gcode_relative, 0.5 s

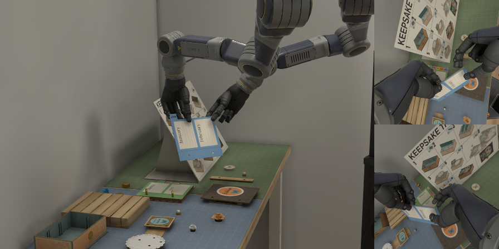R 500 -94 225, 8 81 -59, 77 -42 -48, 24, tips 14 27 125, 24 66 125, 6 66 126, -10 40 66, -21 39 60. L 538 -22 235, -49 12 -86, -75 43 49, 0, tips 15 -40 124, 20 -52 125, 4 -52 124, -13 -50 122, -27 -51 109. Base. Camera -597 1442 678, 60 -77 -24, -79 -61 -2

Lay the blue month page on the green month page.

T1 G91 G1 X0.6 Y1.5 Z-1.5 A0.0 B0.0 C0.0 S5.9
T1 M100 (thumb) 0.6 10.3 0.1
T1 M100 (index) 0.1 -7.5 0.8
T1 M100 (middle) 0.0 -10.9 0.1
